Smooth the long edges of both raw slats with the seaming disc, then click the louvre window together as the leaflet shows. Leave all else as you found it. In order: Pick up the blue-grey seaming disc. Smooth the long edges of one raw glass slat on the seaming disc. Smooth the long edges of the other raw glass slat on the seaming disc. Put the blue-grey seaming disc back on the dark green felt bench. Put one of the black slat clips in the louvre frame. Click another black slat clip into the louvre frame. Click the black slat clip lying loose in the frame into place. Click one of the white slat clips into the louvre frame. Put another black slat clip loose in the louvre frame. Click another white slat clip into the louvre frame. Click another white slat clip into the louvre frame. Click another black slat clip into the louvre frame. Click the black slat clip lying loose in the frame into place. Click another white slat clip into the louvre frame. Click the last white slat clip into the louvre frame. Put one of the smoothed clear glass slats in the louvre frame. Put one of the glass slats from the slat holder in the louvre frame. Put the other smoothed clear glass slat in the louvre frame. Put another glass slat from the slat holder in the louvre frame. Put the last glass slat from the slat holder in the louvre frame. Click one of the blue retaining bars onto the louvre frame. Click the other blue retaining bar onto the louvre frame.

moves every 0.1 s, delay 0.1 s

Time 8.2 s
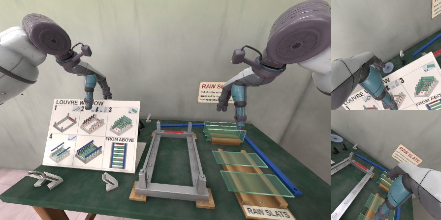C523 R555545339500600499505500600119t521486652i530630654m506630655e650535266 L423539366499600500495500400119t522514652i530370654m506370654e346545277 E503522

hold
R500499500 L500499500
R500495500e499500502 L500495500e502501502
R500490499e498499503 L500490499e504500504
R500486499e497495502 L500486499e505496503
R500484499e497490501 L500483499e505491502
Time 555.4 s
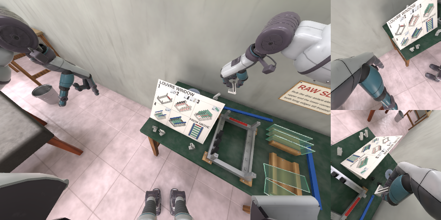C555 R583597354552585507424542549000t521542652i524569655m509556578e661542268 L403591328480591463458458420085t522514652i522370653m509446593e329562247 E500554

R507507489500520500500
R508507489500520500500
R507508489500520500500e501499496
R507508489500520499500e501498497
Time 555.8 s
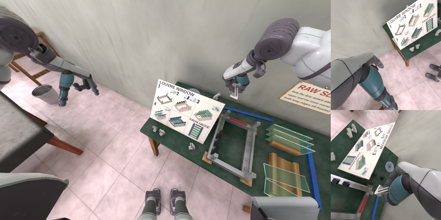C555 R586600349552585492441542568000t521542652i524569655m509556578e662543266 L403591328480591463458458420085t522514652i522370653m509446593e329562247 E500554

R507508490500520499500t505520494
R507509489500520500500
R507508489500520500500
R507507489500519500500
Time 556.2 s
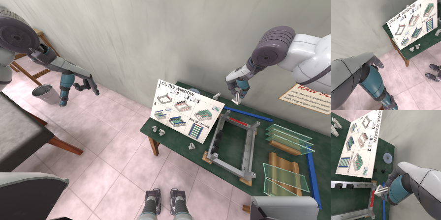C555 R589604343547585476466542584000t522542653i524569655m509556578e662543265 L403592329480591463458458420085t522514652i522370653m509446593e329562247 E500554

R508508488500519500500
R508508489500520500500
R508508489500520499500
R508508489500520499500
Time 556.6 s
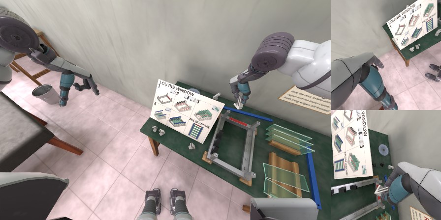C555 R592607338538585464490542590000t522542653i524569655m509556578e663544263 L403592329480591463458458420085t522514652i522370653m509446593e329562247 E500554

R508509488500520500500
R508508488500520500500
R508508488500520500500
R508508488500520500500
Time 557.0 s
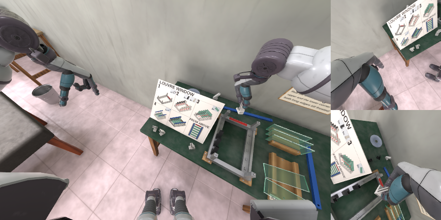C555 R594610334528585456513542590000t522542653i524569655m509556578e664545261 L403592329480591463458458420085t522514652i522370653m509446593e329562247 E500554

R508509487500520500500
R509510485500519500500e503498490
R511511482500518500500
R515516474500514500500
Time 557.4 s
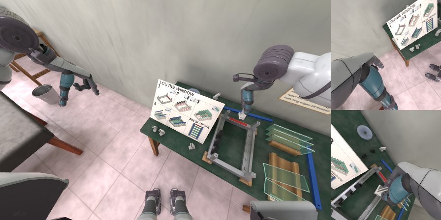C555 R598614326513585450540542581000t522542653i524569655m509556578e666545255 L403592328480591463458458420085t522514652i522370653m509446593e329562247 E500554

R519522465499509500500
R523527457
R523528454
R523529453
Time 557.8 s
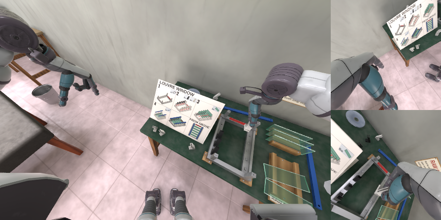C555 R606624311509585448546543578000t522542653i524569655m509556578e669544238 L403591328480591463458458420085t522514652i522370653m509446593e329562247 E500554

R523529454
R524529454
R523529454e498488450
R522530453e497487450
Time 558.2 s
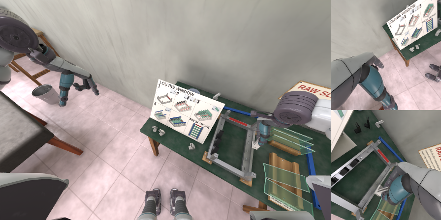C555 R616636292509585448546543577000t522542653i524569655m509556578e670539217 L403591328480591463458458420085t522514652i522370653m509446593e329562247 E500554

R518530455
R506533460
R490536468
R477540482
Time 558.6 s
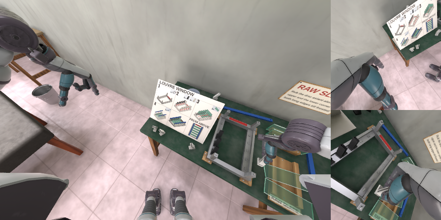C555 R619650276508585448546543578000t522542653i524569655m509556578e669536207 L403591329480591463458458420085t522514652i522370653m509446593e329562247 E500554

R473540494
R482528501
R493511501
hold
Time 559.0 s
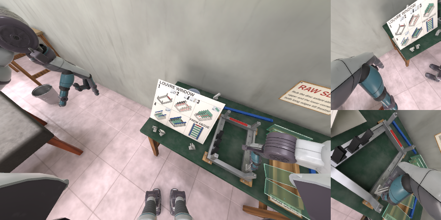C555 R612661273509585448546543577000t522542653i524569655m509556578e670541218 L403591328480591463458458420085t522514652i522370653m509446593e329562246 E500554

hold
hold
hold
R500500502
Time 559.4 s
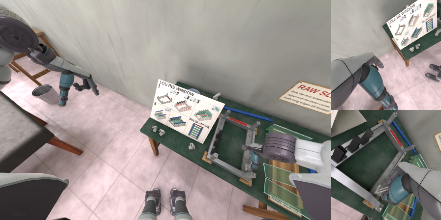C555 R612661273509585448546543578000t522542653i524569655m509556578e670541218 L403591328480591463458458420085t522514652i522370653m509446593e329562247 E500554

R500500502
hold
hold
R499505498503502497500
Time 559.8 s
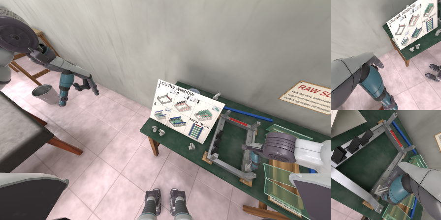C555 R612661274509585448546543578000t522542653i524569655m509556578e670541218 L403591328480591463458458420085t522514652i522370653m509446593e329562247 E500554

R499510497505503495500
R499513497504502495500
R500511500
R500510500
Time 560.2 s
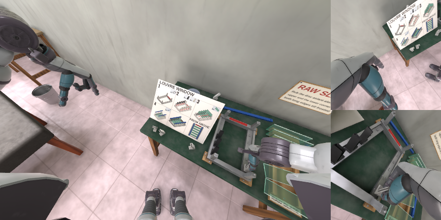C555 R612665273512587452551536578000t522542653i524569655m509556578e670543222 L403591328480591463458458420085t522514652i522370653m509446593e329562247 E500554

R500507500
R499504500
hold
R500502500
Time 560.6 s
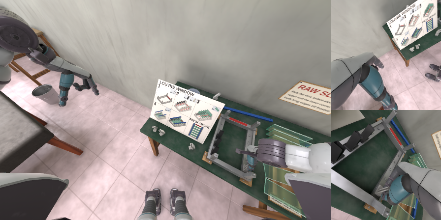C555 R612667273512587452551536578000t522542653i524569655m509556578e670544224 L403591328480591463458458420085t522514652i522370653m509446593e329562247 E500554

hold
hold
R500504499
R500506499
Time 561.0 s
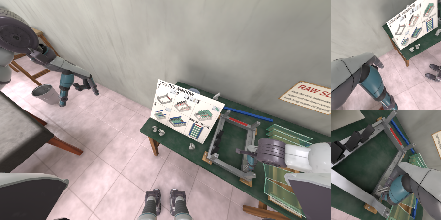C555 R612667273512587452551536578000t522542653i524569655m509556578e670544224 L403591328480591463458458420085t522514652i522370653m509446593e329562247 E500554

R500508499
R501510500
Rt503519494
hold
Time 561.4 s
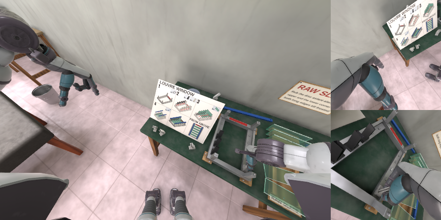C555 R612668274512587452551536578001t520541653i525567654m509556578e671545225 L403592329480591463457458420085t522514652i522370653m509446593e330562247 E500554

R501503499
R501500499
R501497499
R500495499
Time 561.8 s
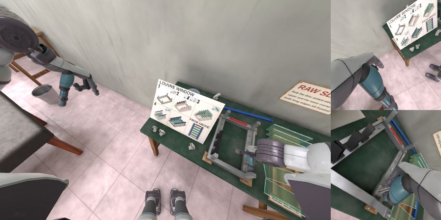C555 R612668273512587452551536578001t520541653i525568654m509556578e670545224 L403591328480591463458458420085t522514652i522370653m509446593e329562247 E500554

R500495499
hold
hold
Rt502519494i504480492
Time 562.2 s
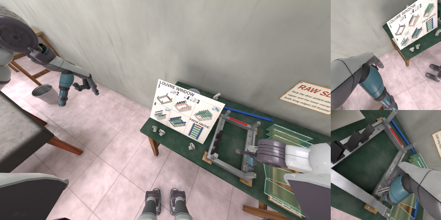C555 R611667273512587452551536578000t521542653i525569655m509556578e670544224 L403591328480591463458458420085t522514652i522370653m509446593e329562247 E500554

Rt502514495i503485494
R501499500t500505499i500495499
R500500500t499500500i499500500
Rt500499500i499500500
R500497501i500500499
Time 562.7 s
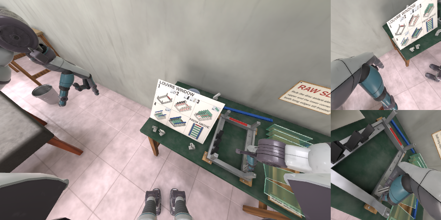C555 R612667273512587452551536578003t521541653i525571655m509556578e670544224 L403591328480591463458458420085t522514652i522370653m509446593e329562247 E500554

R498483509t500499500i500500499
R499469514500500501500
R515466505500498502500t500496500i499502500e499482460
R535473488501495504500t500493500i498509499m500500502e494469431
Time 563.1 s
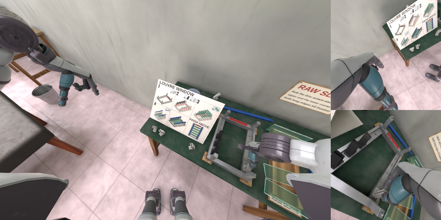C555 R611659277511587452550536579004t521540653i524572655m509556578e670543222 L403591328480591463458458420085t522514652i522370653m509446593e329562247 E500554

R548481474502493506500t500490500i498513500m500497506e486461417
R552486469502493506500t500489500i498513500m500498510e481458420
R553489468501493506500t501493500i499508500m500499505e476461429
R552488471501492506500t501498500m500498505e474461439
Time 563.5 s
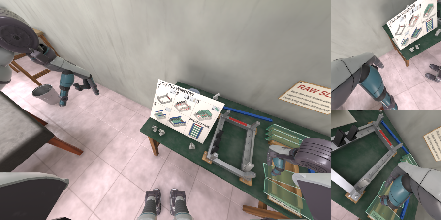C555 R633651266509589455538539584023t521527653i522587655m509554587e664525187 L403591329480591463458458420085t522514652i522370653m509446593e329562247 E500554

R552486472502492506500m500499504e473461450
R551485471501493506500m499501505e475461462
R551485469501493506500m499502504e477460475
R551484470501493507500m500501502e480460486
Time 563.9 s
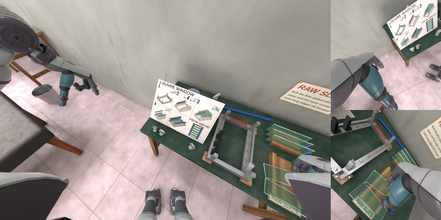C555 R654646255506590457525541588023t521528653i522588654m508554592e654509170 L403592329480591463458458420085t522514652i522370653m509446593e330562247 E500554

R551484471501493507500e483462494
R551484472500493506500e486471497
R549483473500493505500e488485491
R544482475500493506500e490500482
